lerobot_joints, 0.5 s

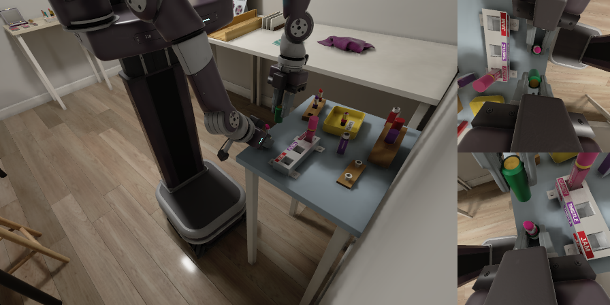R joints -19 55 72 34 87 42 -152, 391 82 20, -3 70 -71, 100 3 -1, 24. L joints -1 27 61 80 40 15 -126, 386 147 95, 1 -17 -99, -100 -5 0, 24. Torso joints 816. Base. Camera 761 -324 490, -59 43 -68, 63 77 -7
{"right_j1.pos": -18.8, "right_j2.pos": 55.5, "right_j3.pos": 72.1, "right_j4.pos": 33.7, "right_j5.pos": 86.6, "right_j6.pos": 42.4, "right_j7.pos": -152.3, "right_grip.pos": 26, "left_j1.pos": -0.8, "left_j2.pos": 26.7, "left_j3.pos": 60.8, "left_j4.pos": 80.2, "left_j5.pos": 40.2, "left_j6.pos": 15.2, "left_j7.pos": -125.8, "left_grip.pos": 25, "t1.pos": 815.8, "forward.pos": 0.0, "left.pos": 0.0, "turn_left.pos": 0.0}

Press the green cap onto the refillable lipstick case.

{"right_j1.pos": -18.8, "right_j2.pos": 55.4, "right_j3.pos": 72.2, "right_j4.pos": 33.7, "right_j5.pos": 86.7, "right_j6.pos": 42.4, "right_j7.pos": -152.3, "right_grip.pos": 0, "left_j1.pos": -9.5, "left_j2.pos": 25.0, "left_j3.pos": 53.0, "left_j4.pos": 86.4, "left_j5.pos": 35.7, "left_j6.pos": 16.8, "left_j7.pos": -112.3, "left_grip.pos": 0, "t1.pos": 815.8, "forward.pos": -0.1, "left.pos": 0.1, "turn_left.pos": 0.0}
